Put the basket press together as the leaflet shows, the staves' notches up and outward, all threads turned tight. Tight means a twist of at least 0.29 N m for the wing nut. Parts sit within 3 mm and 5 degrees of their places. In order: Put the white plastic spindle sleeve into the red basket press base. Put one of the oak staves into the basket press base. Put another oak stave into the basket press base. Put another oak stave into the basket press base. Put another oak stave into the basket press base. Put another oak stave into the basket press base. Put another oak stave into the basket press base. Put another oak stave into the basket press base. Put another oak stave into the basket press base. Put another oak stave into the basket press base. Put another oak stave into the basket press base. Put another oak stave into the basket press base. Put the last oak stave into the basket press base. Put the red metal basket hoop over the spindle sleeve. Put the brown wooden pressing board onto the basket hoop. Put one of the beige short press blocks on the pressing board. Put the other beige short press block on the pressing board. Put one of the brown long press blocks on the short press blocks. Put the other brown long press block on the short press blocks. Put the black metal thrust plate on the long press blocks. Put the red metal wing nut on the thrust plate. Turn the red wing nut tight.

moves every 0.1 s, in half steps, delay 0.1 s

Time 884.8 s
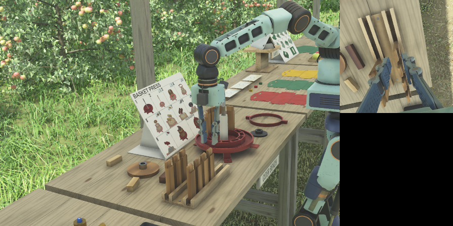C518 R525631580500600501586500449027e602538615

R498500501
hold
R500504500
R499518503
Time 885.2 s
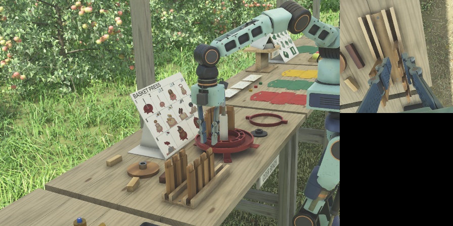C518 R524630580500600500586500449027e602538615

R499536503501500497500
R499544503
R498542501
R498522501
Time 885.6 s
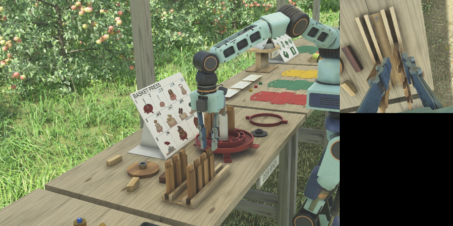C518 R524637580501600501586500449027e601542615

hold
hold
R500500500500500500473
hold
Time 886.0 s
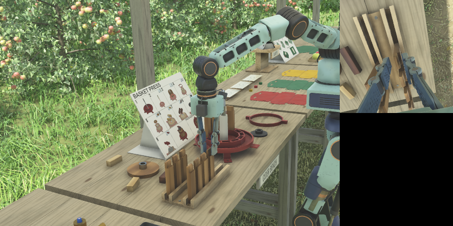C518 R524640580501600500586500449027e600543615

hold
hold
hold
hold
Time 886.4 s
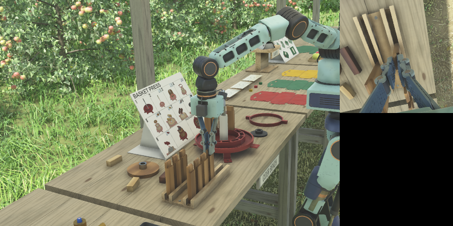C518 R524640580501600500586500449007e600543615

hold
hold
R500482500
R502464504e513482500
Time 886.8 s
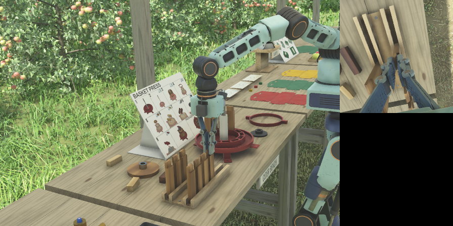C518 R524640580501600500586500449007e600543615

R510454515500496500500
R521452528500490500500
R538462559500478500500
R556474586500468500500
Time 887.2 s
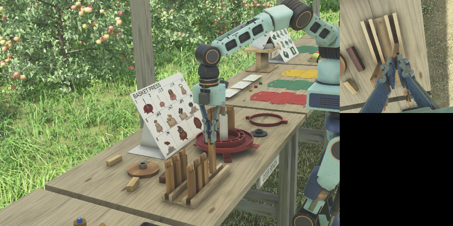C518 R527630585500600500589500455007e604535616

R566480597502464499500
R568480600502464499500
R566482601502464499500
R564480602501464497500
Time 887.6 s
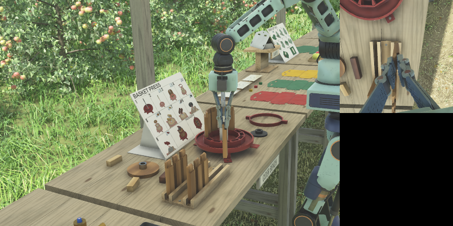C518 R542625606499600499598501480007e615514626

R565480604503462496500
R564482606504462498500
R555484609502462499500
R541488614501462497500
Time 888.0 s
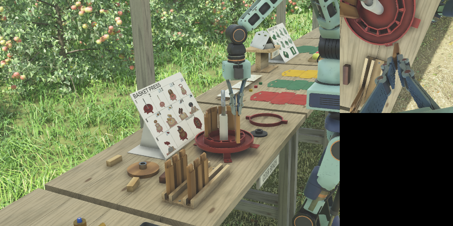C518 R556621629499600500600501509007e625499641

R527492621501462497500
R513496621502464499500
R505502616502464499500
R498508604502468499500
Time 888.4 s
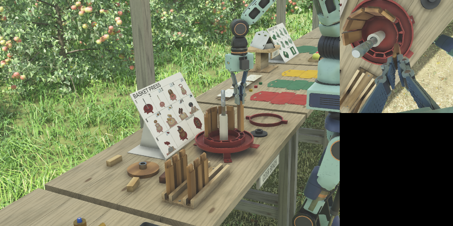C518 R562620655500600499593500537007e629493655

R498518568503480501500
R497526530503490501500
R499518507
hold
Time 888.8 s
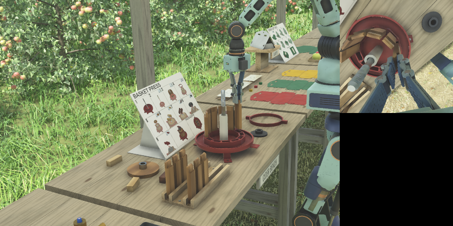C518 R561624668500600500587500549007e626494660

hold
hold
R499506498e496502493
R500514500498502501500e492504493
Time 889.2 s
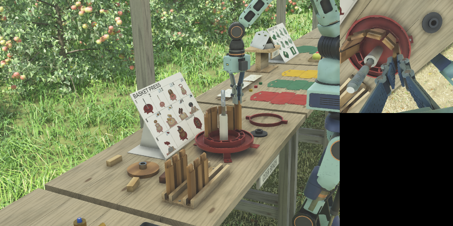C518 R561624668500600500587500549007e625494660

R500518500
R500518500
R500520500
R500524500
